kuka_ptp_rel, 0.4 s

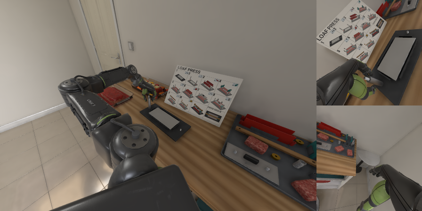R joints 155 73 -91 123 -68 107 -126, 278 -286 366, 0 0 -100, 100 0 0, 96, tips 15 -12 123, 21 106 124, 4 106 125, -13 107 122, -28 104 102. L joints 80 124 -86 84 123 -62 -52, 188 679 91, -3 1 -100, -100 7 3, 27, tips 15 -24 124, 23 -68 126, 6 -66 125, -10 -41 62, -22 -40 56. Torso joints 398. Base. Head 71 37. Camera 47 84 501, 26 75 -61, 94 -33 0

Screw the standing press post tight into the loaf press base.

R: PTP_REL {A1 -0.02, A2 -0.11, A3 -0.02, A4 -0.01, A5 -0.01, A6 -0.05, A7 0.06}
L: PTP_REL {A1 -19.26, A2 7.33, A3 3.13, A4 16.12, A5 -18.05, A6 24.52, A7 51.62}
L: GRIP(24.7)
L: SET_ring({ring_x 0.0, ring_y 0.1, ring_z 1.4})
L: SET_little({little_x -0.3, little_y 0.2, little_z 2.0})
